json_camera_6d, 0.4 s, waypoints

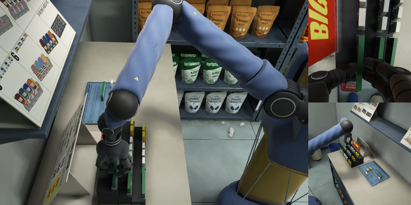R -147 251 980, -5 72 70, 100 3 5, 7, tips 0 -15 177, 15 15 178, -15 15 178. Base. Camera 1037, 5 -71 -70
{"arm": {"position": [-0.147, 0.251, 0.980], "rotation": [-0.016, -0.698, 0.716, 0.998, 0.027, 0.049], "gripper": 0.007, "thumb": [0.000, -0.015, 0.177], "index": [0.015, 0.015, 0.178], "middle": [-0.015, 0.015, 0.178]}, "base": [0.000, 0.000, 0.000]}

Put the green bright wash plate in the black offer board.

{"arm": {"position": [-0.147, 0.252, 0.981], "rotation": [-0.017, -0.700, 0.714, 0.998, 0.026, 0.049], "gripper": 0.013, "thumb": [0.000, -0.018, 0.177], "index": [0.015, 0.018, 0.178], "middle": [-0.015, 0.018, 0.178]}, "base": [0.000, 0.000, 0.000]}
